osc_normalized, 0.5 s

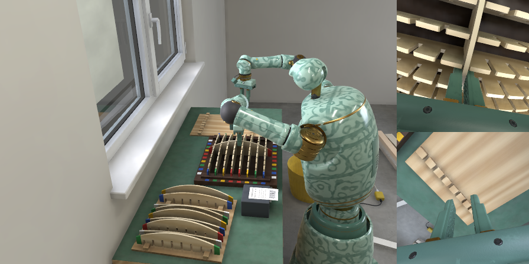R 589 -347 181, 0 0 -100, 98 -18 0, 25. L 491 5 98, -1 0 -100, -26 96 1, 5. Base. Camera -97 1543 1001, 42 -79 -45, -90 -44 -6

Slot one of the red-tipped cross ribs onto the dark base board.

[0.000, 0.000, 0.000, 0.000, 0.000, 0.000, 0.55, -0.001, 0.001, -0.022, 0.000, 0.000, 0.000, 1.00, 0.000, 0.000, 0.000]
